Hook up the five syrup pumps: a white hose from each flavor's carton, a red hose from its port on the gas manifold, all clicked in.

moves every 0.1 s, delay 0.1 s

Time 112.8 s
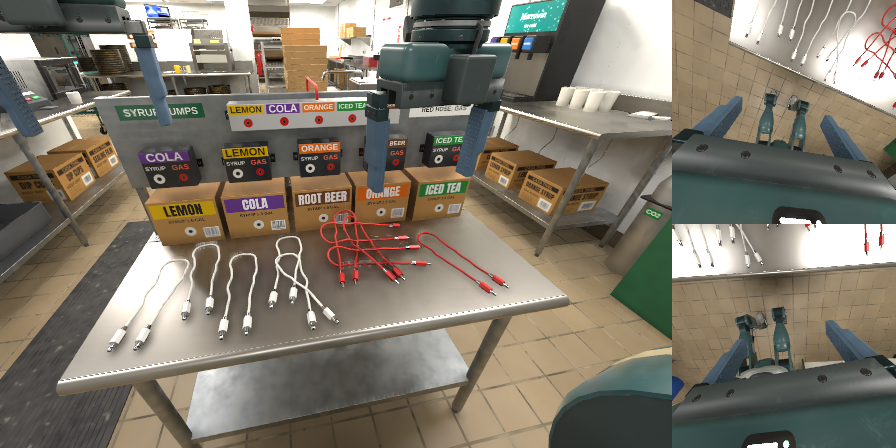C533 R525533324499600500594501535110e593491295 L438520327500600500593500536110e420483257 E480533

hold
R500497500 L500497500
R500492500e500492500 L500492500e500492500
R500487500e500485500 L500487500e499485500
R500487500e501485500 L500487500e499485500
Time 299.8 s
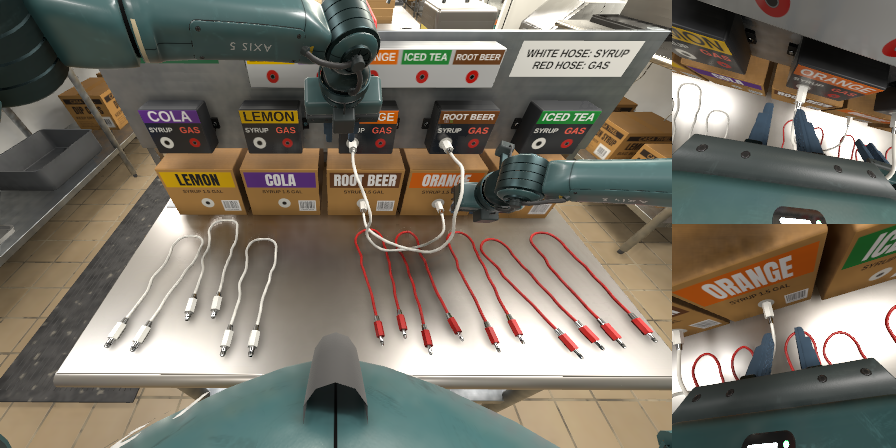C546 R575604362507581558599500488030e621530281 L498564369496586550600499509030e433508307 E500546

R515478475494510500500 L447490475490488499500
R508484486495507500500 L451491478491488499500
R505487491495505501500 L460493483492490499500
R503485492495505501500 L473495488494494499500
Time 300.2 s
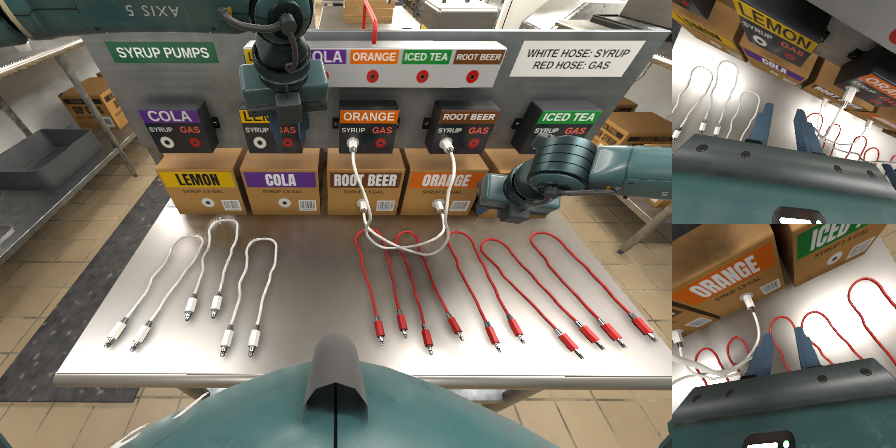C546 R580596354512585551597500477030e624527276 L479560360491591539597499524030e420506302 E500546

R504480490494507502500 L482497491496496499500
R505473486491509503500 L485497493497496499500
R505473486491509503500 L482496492497495499500
R503479490493507502500 L473494487495493499500e481496488
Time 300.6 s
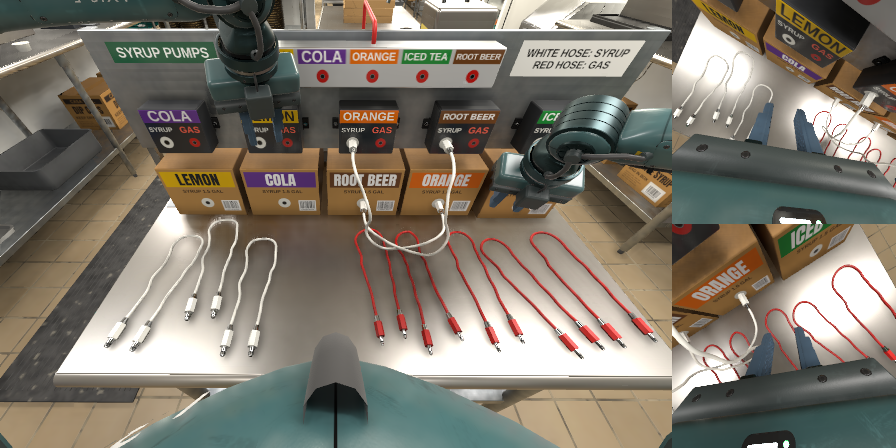C546 R582585348514591539594501465030e625523273 L469558356490594533595499531030e411505298 E500546

R502484493495505501500 L464492483494492498500e474497483
R502485493496505501500 L460491482493491497500e471500481
R502480491495506502500 L465492483494491497500
R503473487492509504500 L475494487495493498500
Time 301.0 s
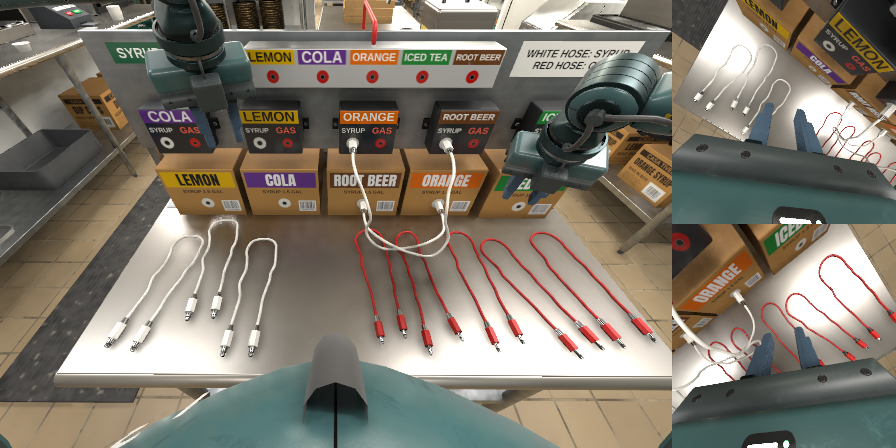C546 R583578345514594531591500458030e625521272 L454555348490597523590499544030e399505291 E500546

R503472486492509504500 L483496491496496499500
R502477489494507503500e498490497 L487497494497497500500
R501483492495505502500 L482495491497495499500
R501486494496504502500 L472492486496493497500
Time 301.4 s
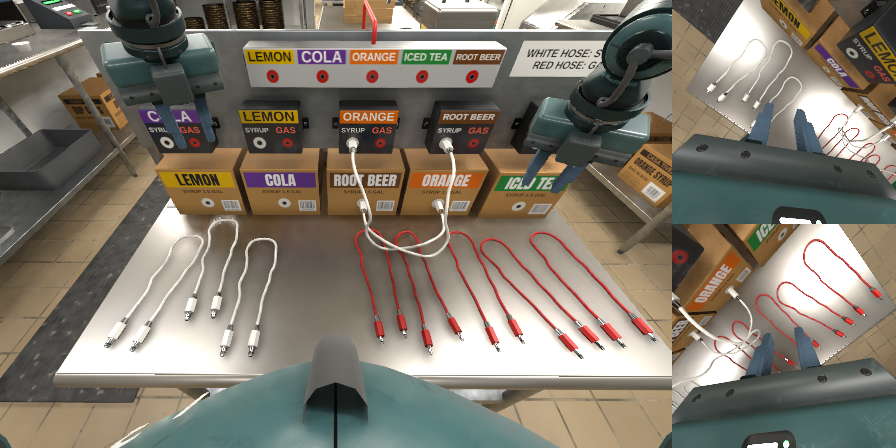C546 R584568340512597521586500449030e624517271 L448553345490598518588500548030e396506288 E500546

R501480491495506503500 L462489481494490496500
R500470486493509505500 L454488477492488495500e474506473
R500463484491511506500 L454487476492488495500e475507471
R500461483491512507500 L459489478493489495500e479509475
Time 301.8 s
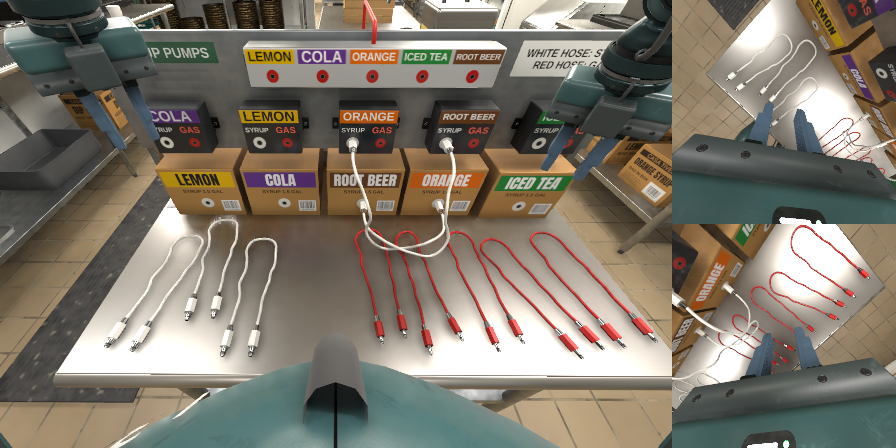C546 R584557335508599511580500439030e624515270 L430548336495600507579499562030e386509279 E500546

R499467485492510506500 L468492484495491496500e485508481
R500478490495506504500 L479494489497494497500
R500489495497503502500 L490497494498497499500
L497499498
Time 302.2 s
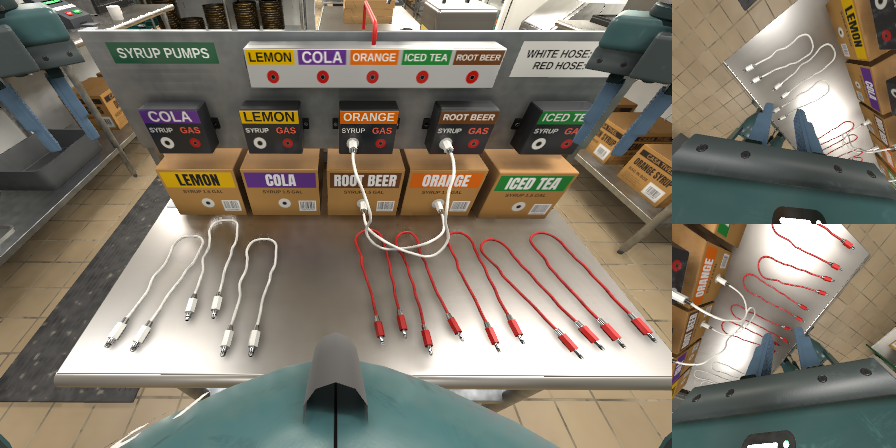C546 R584545330500600500571500430030e623510269 L418545330501600500571499570030e378512269 E500546

R500500500 L499500500
R500500500500500500500
hold
B500501500
B500507500
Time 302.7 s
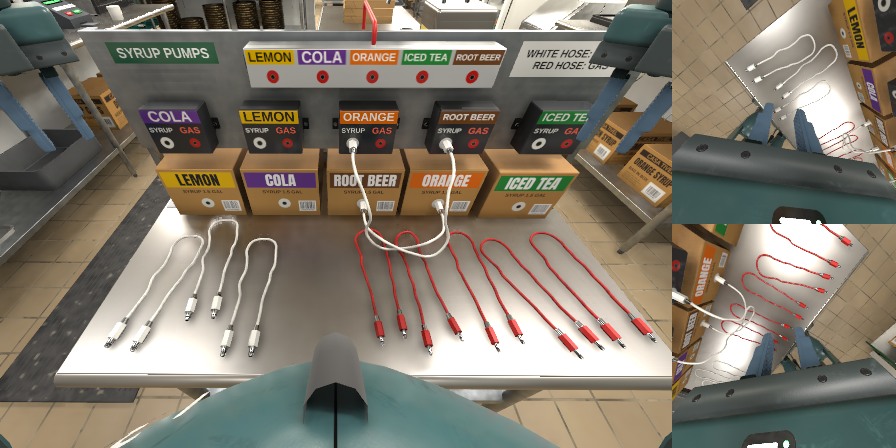C546 R584544330500600500571500430030e622510269 L417545330500600500571500571030e378512269 E500546

B500514500
B501521500
B501527500
B501531500
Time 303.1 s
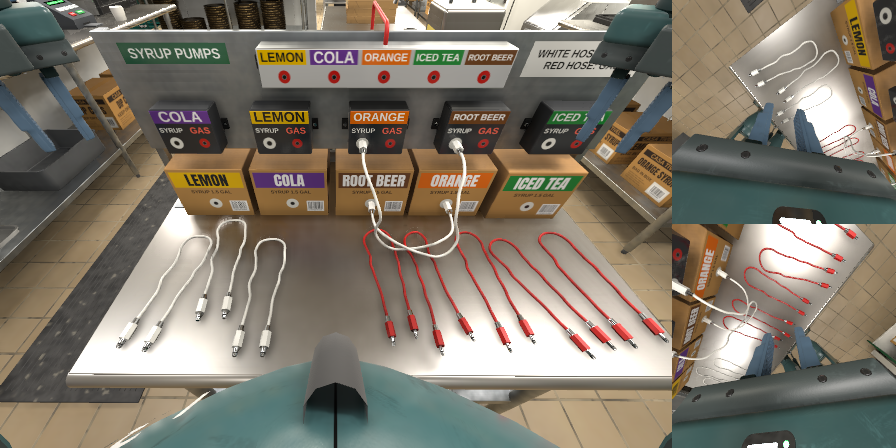C546 R584544330500600500571500430030e622510269 L417545330500600500571500571030e378512269 E500546

B500533500
B500532500
B501529500
B501525500
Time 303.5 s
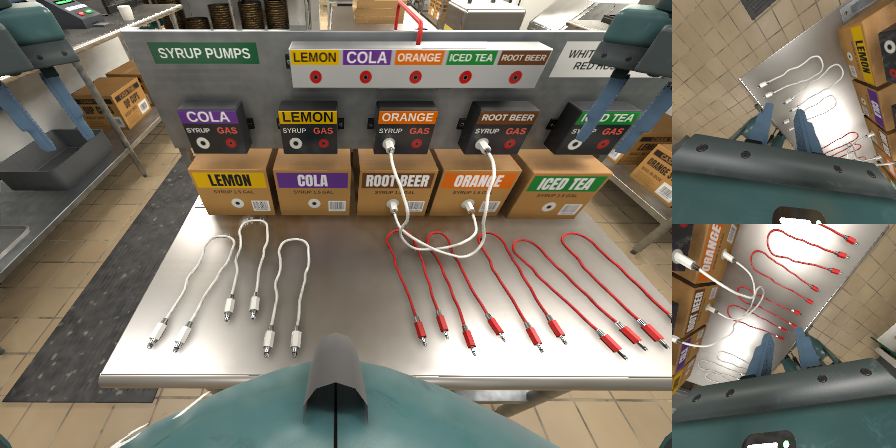C546 R584544330500600500571500430030e623510269 L418545330500600500571500571030e379512269 E500546

B501520500
B500513500
hold
hold
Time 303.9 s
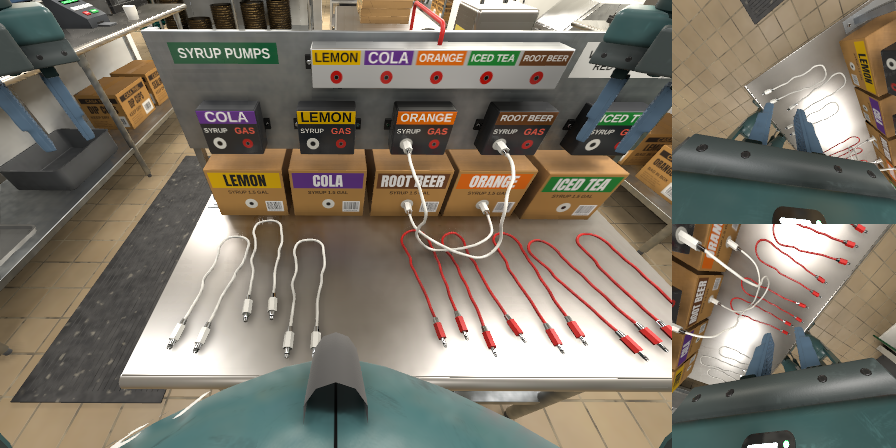C546 R584544330500600500571500430030e623510269 L418545330501600500571500571030e379512269 E500546

hold
hold
hold
hold
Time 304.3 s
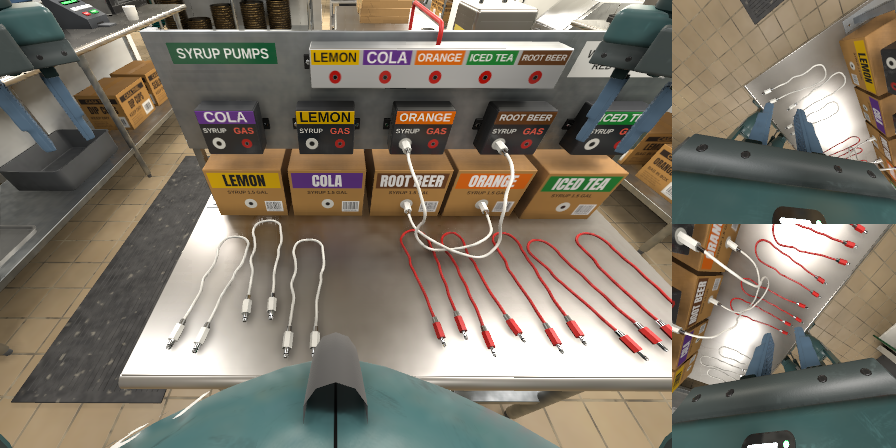C546 R584544330500600500571500430030e623510269 L418545330500600500571500571030e378512269 E500546

hold
R496503499501503499500
R491508498502508498500
R484515497502516497500
R477521495503523496500
